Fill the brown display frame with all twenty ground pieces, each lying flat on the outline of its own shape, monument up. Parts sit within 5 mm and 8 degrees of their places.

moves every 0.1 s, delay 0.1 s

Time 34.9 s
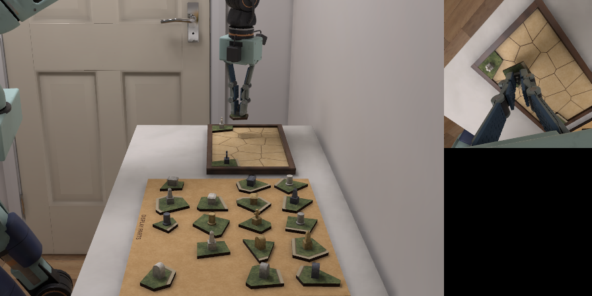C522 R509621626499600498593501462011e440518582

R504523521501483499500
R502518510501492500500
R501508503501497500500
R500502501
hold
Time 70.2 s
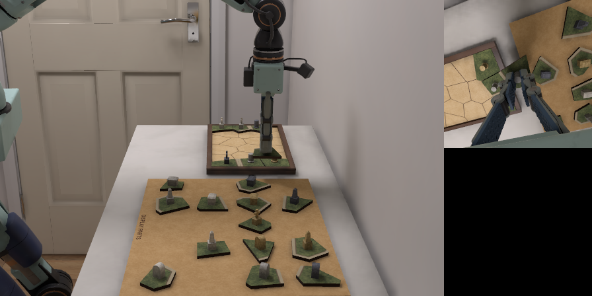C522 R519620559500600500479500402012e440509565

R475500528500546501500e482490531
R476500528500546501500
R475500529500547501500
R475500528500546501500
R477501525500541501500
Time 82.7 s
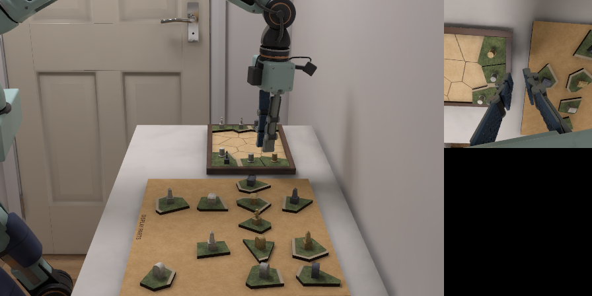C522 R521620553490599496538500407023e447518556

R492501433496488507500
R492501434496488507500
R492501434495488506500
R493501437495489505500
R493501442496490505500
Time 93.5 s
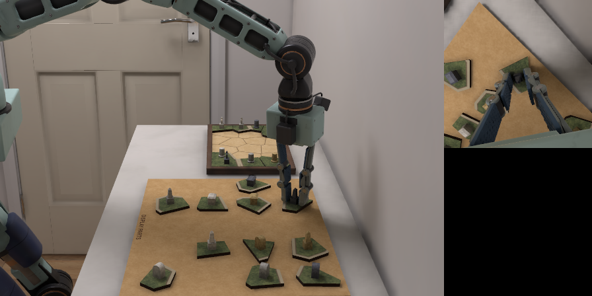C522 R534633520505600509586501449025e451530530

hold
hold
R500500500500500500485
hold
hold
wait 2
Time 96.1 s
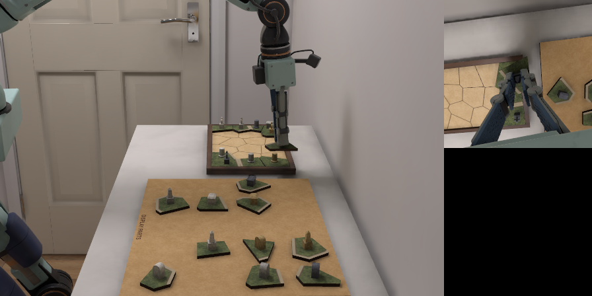C522 R530620574510600499504498400013e443516571

R498509533501518500500
R499517518501510500500
R500521507501505499500
R500521502
R500514501500500500500
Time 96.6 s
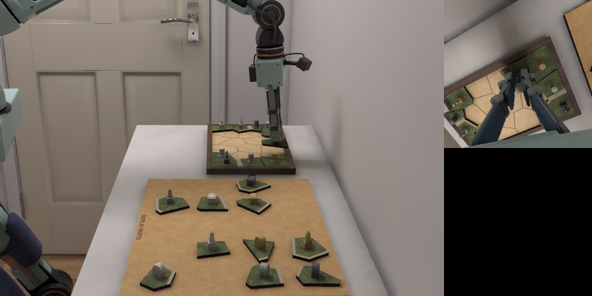C522 R530626587510599497480499402013e443521578

hold
hold
hold
hold
R499503500
R499505500
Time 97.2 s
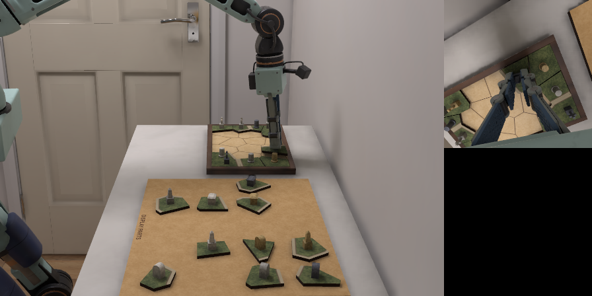C522 R530629587510599497480499402013e444523578

R500506500
R500504500
R501503498
R501503497
R501503498
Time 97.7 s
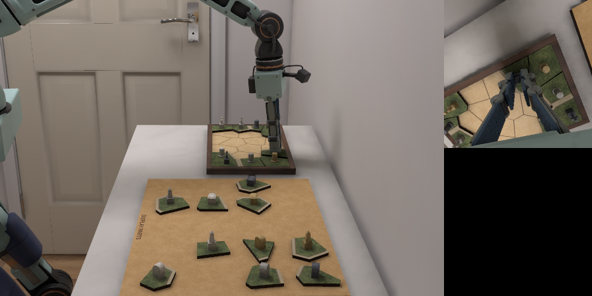C522 R530632586510599496480498402013e445524578

R501502500
R500501500
hold
hold
R500501500500500500510
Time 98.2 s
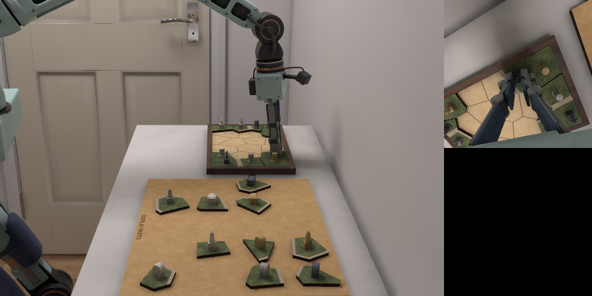C522 R530632586510599497480499402013e445525578

R500501500500500500507
hold
hold
hold
R500499500
R500494500
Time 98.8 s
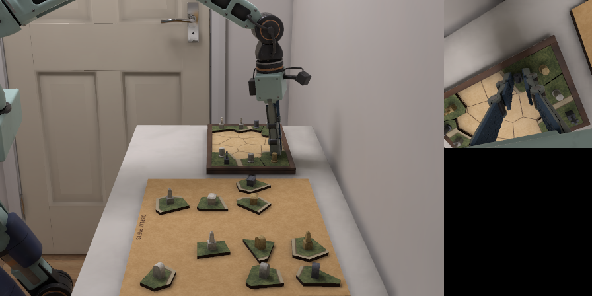C522 R530633586510599497480499402021e445525578

R500485500
R500474499
R500465497
R501468489500499500500
R501483476500498500500
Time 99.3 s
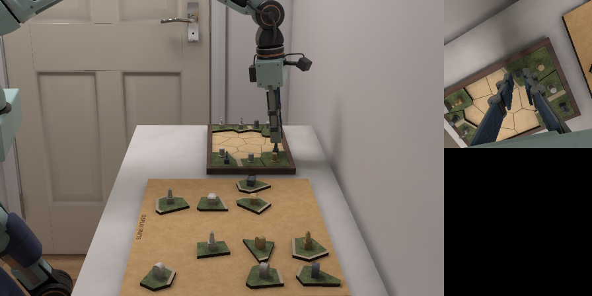C522 R530620585510599497480499402021e442518576

R502495460500496499500e499489484
R503499446500495498500
R503499437500494498500
R503500433499494499500
R503500432499494499500
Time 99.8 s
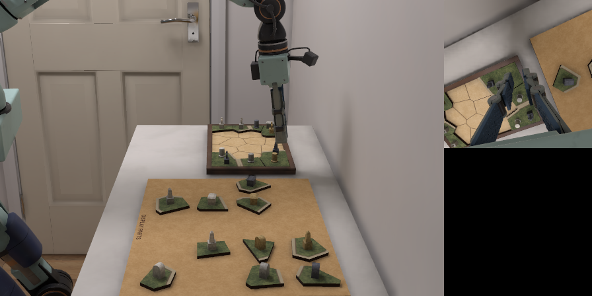C522 R531618559513599498488499401021e442512562

R503500434500494498500
R503500435500494498500
R503499434500494498500
R504500434500494498500
R503500432500494498500
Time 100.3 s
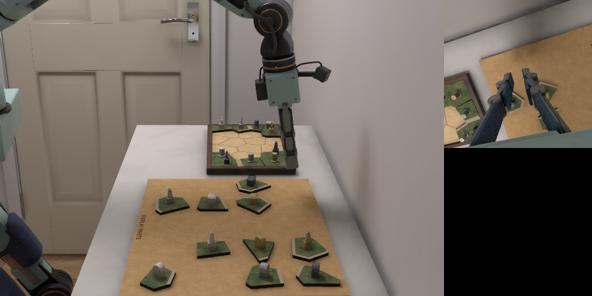C522 R532618527515599499499500400021e444512546

R502500434500494498500
R503500434500495498500
R503502436500495498500
R503504441500495498500
R502508452499496498500
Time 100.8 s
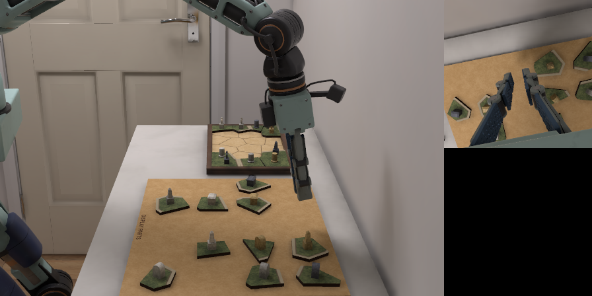C522 R534618492518598502510500400021e445520524

R501514469499497498500
R501514485
R501507494
R501501499500500500500
R500499500
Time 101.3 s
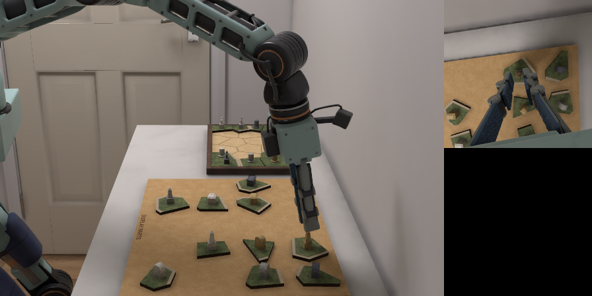C522 R534623477520598503515500401021e446529514

hold
R500505500500500500504
R501514501
R501521500
R500523500
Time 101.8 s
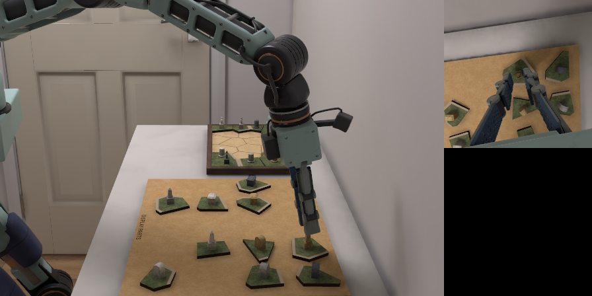C522 R534626477520598503515500401025e446531514

R500516500
R500508500
hold
hold
R500500500500500500485
hold
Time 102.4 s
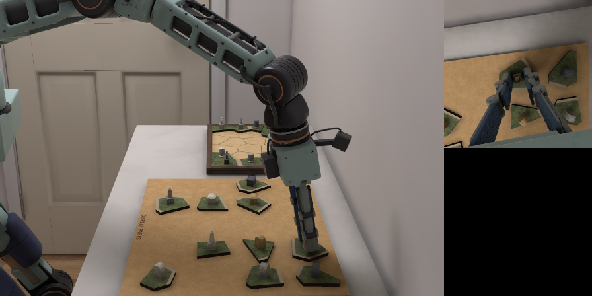C522 R534633476520598503515500401024e447534513

hold
hold
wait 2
R500500500500500500496
R500500500500500500504
hold
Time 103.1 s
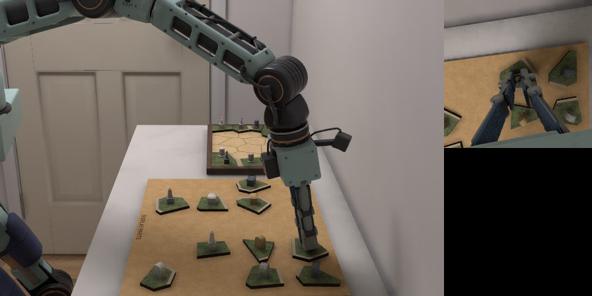C522 R534633477520598503515500401013e447534513

hold
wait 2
R499489504500501500500
R498478509500503500500
R495469522500510500500
R492469537500517500500e493458538
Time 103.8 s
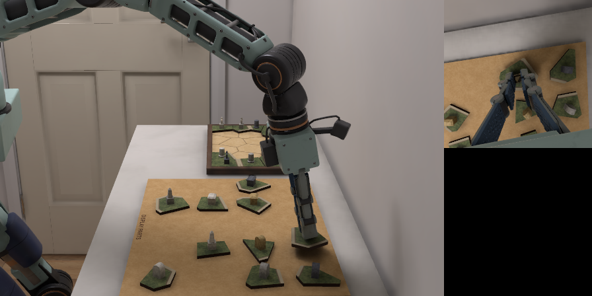C522 R533625481520598502508500400013e446526517

R490479554500524500500
R487492564500529501500
R486500566500530502500
R487500566500530501500
R486501568501532500500
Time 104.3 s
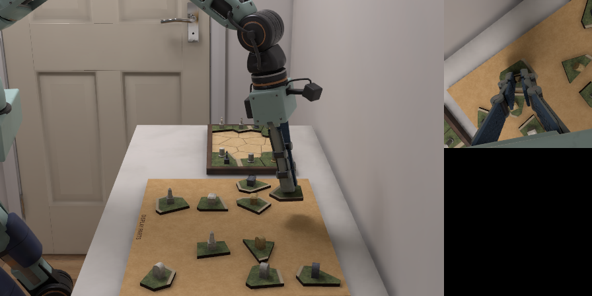C522 R527619513519598491458500409013e442509547

R486501567501532501500
R487501566500531501500
R487501567500531501500
R486501568500532500500
R486500567500531500500
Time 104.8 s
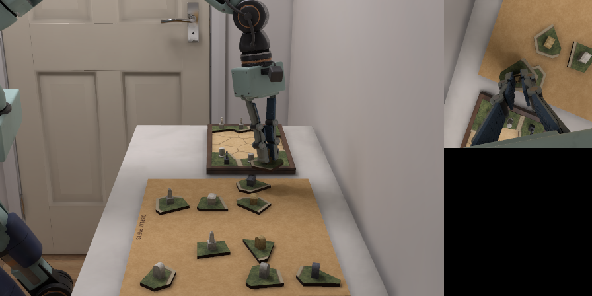C522 R520619550511598482414500449013e436510577

R487501565500531501500
R487501564500531501500e492522540
R488501559500528501500
R490502550500524500500
R494509533501517500500
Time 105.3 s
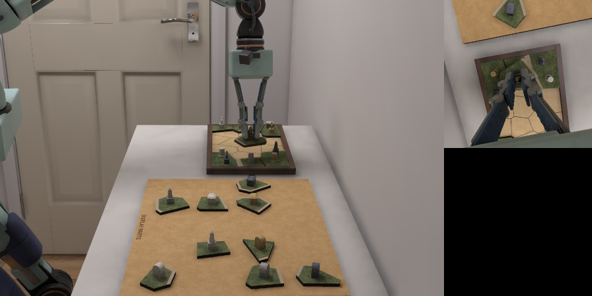C522 R513620582500597478400499499013e432521597

R496516519501509500500
R498522507501504500500
R500522501
R501514500
R500504500
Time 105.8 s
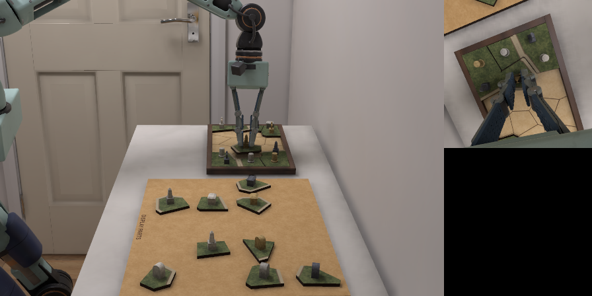C522 R513629587498598478400499508013e433527599

hold
hold
R501502500
R501504499
R500505499
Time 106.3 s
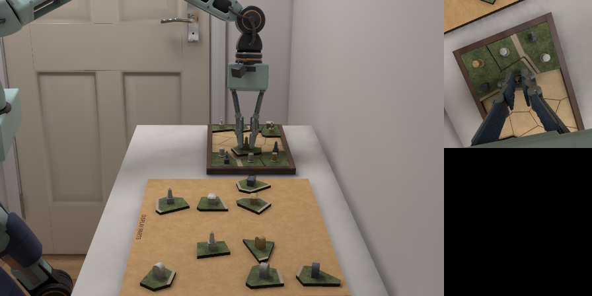C522 R513630587498598478400499507013e434527599

R500504500
R500504499
R501503498
R501502499
R501502500
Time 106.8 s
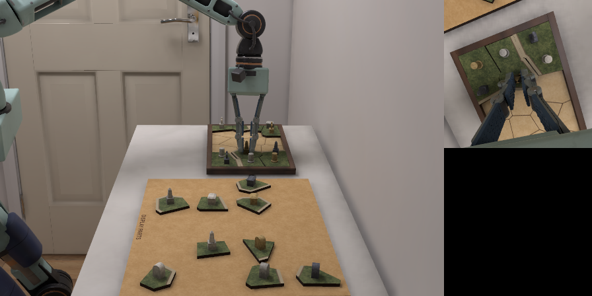C522 R513632586498598479400500507013e434528599

hold
hold
R500501500500500500510
R500501500500500500507
hold
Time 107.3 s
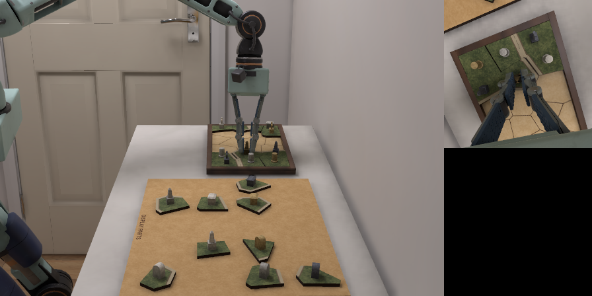C522 R513632586498598478400500507020e434528599

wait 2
R500499500
R500493500
R499484499
R498476492
R497472481500499500500
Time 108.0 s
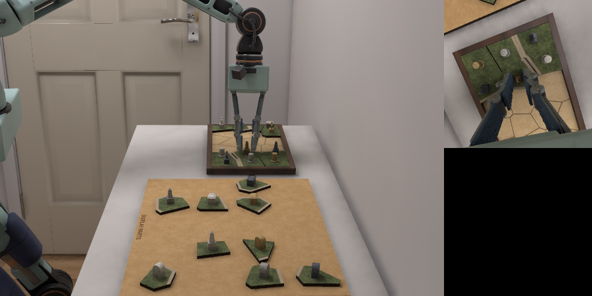C522 R513627586498598479400500507021e433524599

R495478464500498500500
R492489449500498500500
R490498438500497501500
R489500434499497501500e503484479
R489500433499497500500e503486478
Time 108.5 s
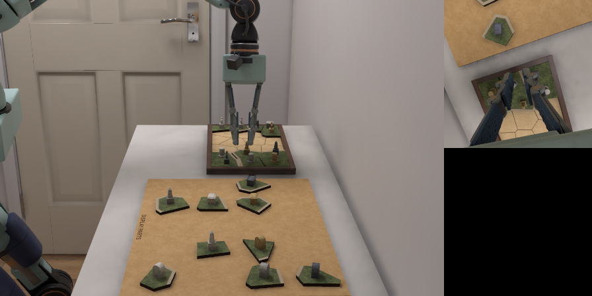C522 R508620561499598479400499503021e432513589

R488500432500497500500e505486473
R488500432500496500500
R489500432499496500500
R489500433499497500500
R489499433500497500500
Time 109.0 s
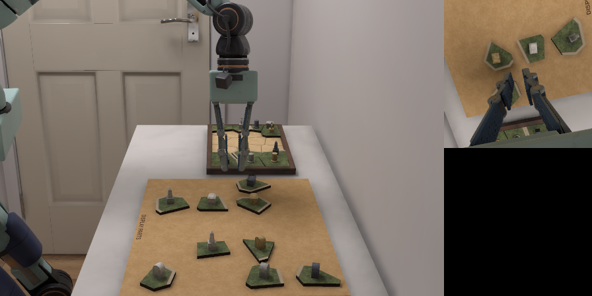C522 R502620528500598479400500497021e434507576

R488500432500497500500
R489500433499497500500
R489500434499497500500
R490500439500497500500
R491503451500497500500
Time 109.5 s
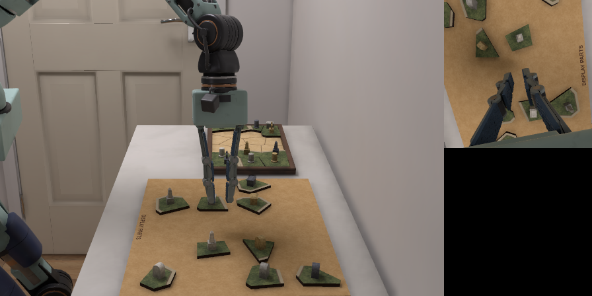C522 R496620492501598479400499491021e438505555

R494507466
R497508483
hold
hold
hold
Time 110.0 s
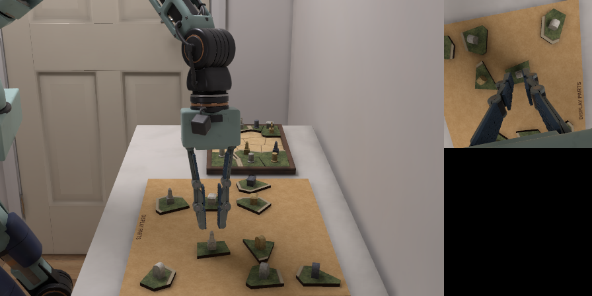C522 R493623476501598479401499489021e440507544

hold
R500509499500500500504
R500518499
R500522500
R500520500
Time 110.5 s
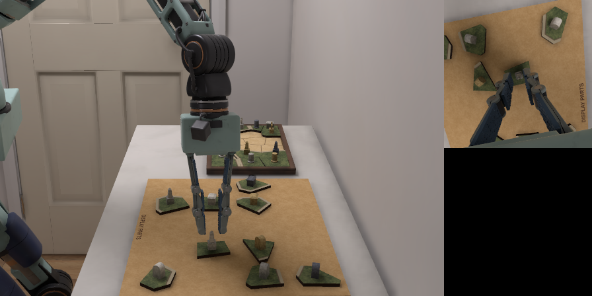C522 R493627476501598479401499489025e442509543

R500513501
R500504500
hold
hold
R500500500500500499485
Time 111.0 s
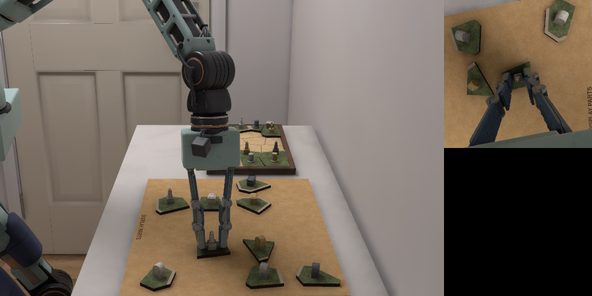C522 R493632476502598479401499489025e444512542

hold
hold
hold
hold
hold
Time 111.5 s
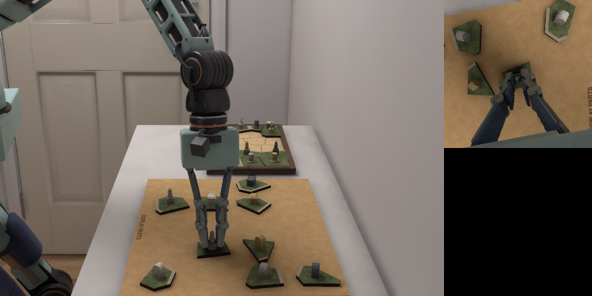C522 R493632476502598479401500489013e443511542

R500500500500500500496
R500500500500500500504
hold
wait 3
R500489503500499500500
R502478508500497500500
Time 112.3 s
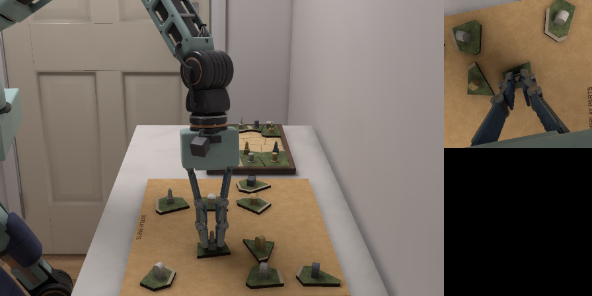C522 R493631477503598479401500488013e442510543

R506471522500494500500
R510472537500490501500e486483526
R514481552499486501500
R516493561500483500500
R518499565500482500500
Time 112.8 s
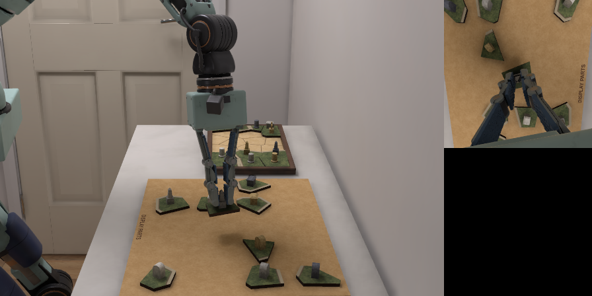C522 R499619498507598480405500467013e435502555

R517500565500482501500
R518500565500482500500
R518500565501482500500
R517500565501482500500
R517500566501481500500
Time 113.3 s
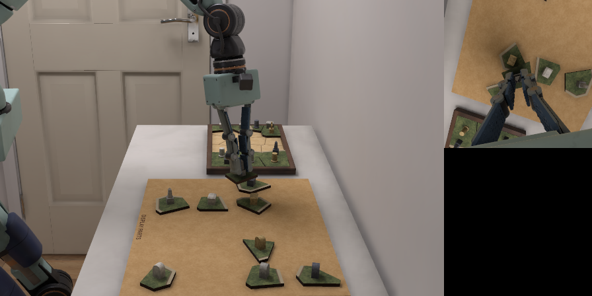C522 R509619533513598483422499438013e432501568

R517501565501481500500
R518500564501482500500
R518500565500482500500
R517500565500482500500
R517500565501482500500
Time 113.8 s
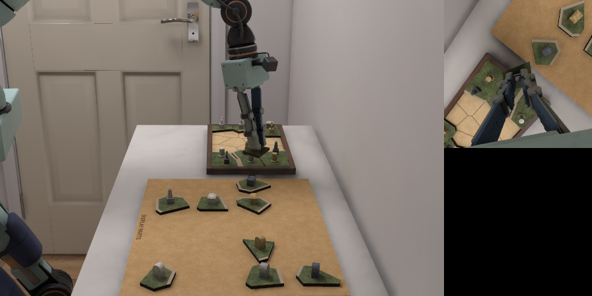C522 R518620568517598488448499415013e432506579

R518500564501482500500
R518500563501482499500
R517501563501482499500
R515508557501484500500
R513516548500486500500
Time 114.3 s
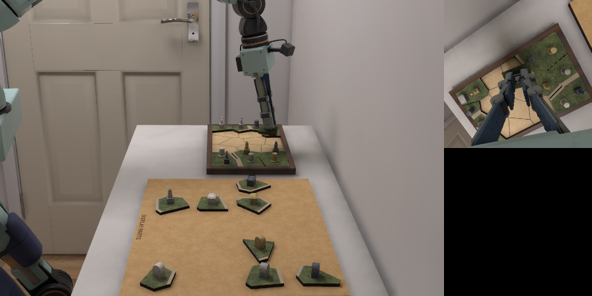C522 R527620599519598494476499403013e435514586

R510522533501490499500
R505522519501495499500
R502513506501498499500
R500505501
hold
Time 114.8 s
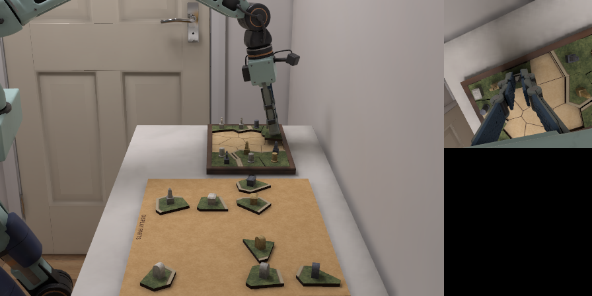C522 R531629612520598497488499401013e439526590

R500500500
hold
R500503500
R500505499
R500505500
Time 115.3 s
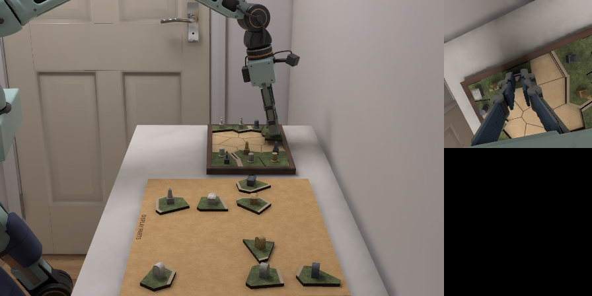C522 R531630612520598497488500401013e440526590

R500504500
R501504500
hold
R501503500
R500503500
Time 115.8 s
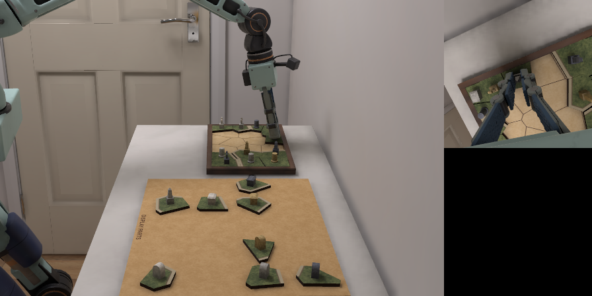C522 R531632612520598497488500401013e440527590

hold
hold
R500501500500500500510
R500501500500500500507
hold
hold
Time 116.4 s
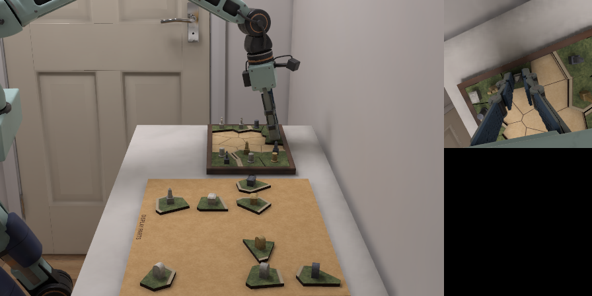C522 R531632612520598497488499401022e440528590

hold
hold
R500494500
R500484500
R499475498500499500500
R498471494500497500500e493484498
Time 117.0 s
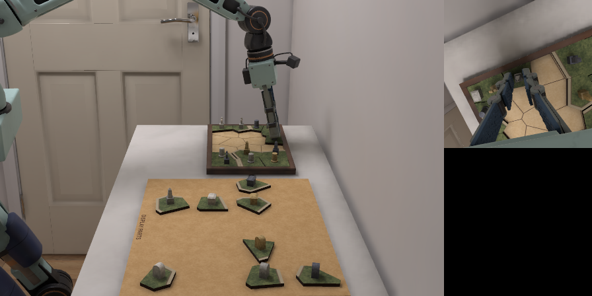C522 R531628612520598497488500401021e439524589

R494476484499493501500e492478491
R488488470499486501500e494471480
R482497455500479502500e495467468
R478500443500473502500
R476499439500471502500
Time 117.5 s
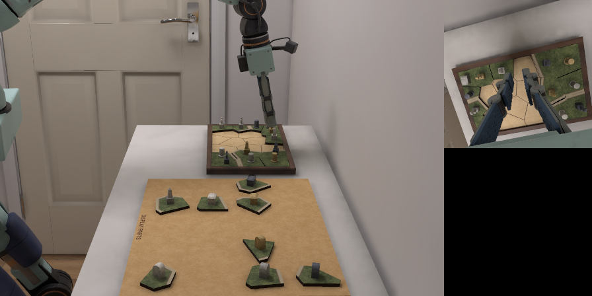C522 R525620596519598502514499401021e435509576

R475499438499470502500
R475500438499470503500
R475500438498469503500
R475500437498469502500
R475500438498470502500
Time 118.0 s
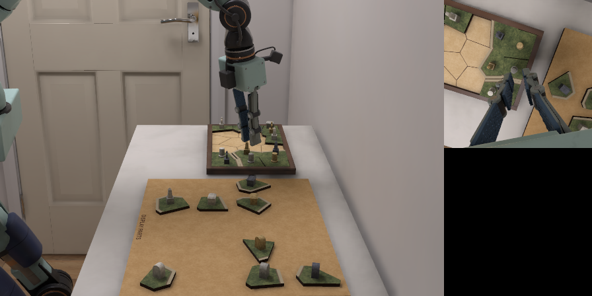C522 R511620563512599509565499424021e432498550

R475500438498470502500
R475500438498469502500
R476500441498471501500
R477502445498473501500
R481505456498478501500
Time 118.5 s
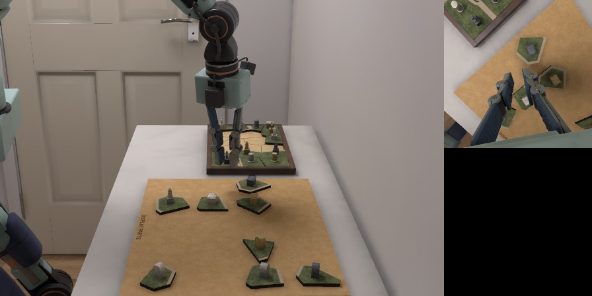C522 R497620531504599511595500468021e426495529

R488509470499485501500
R494509484499492501500
R498504494499497500500
hold
hold
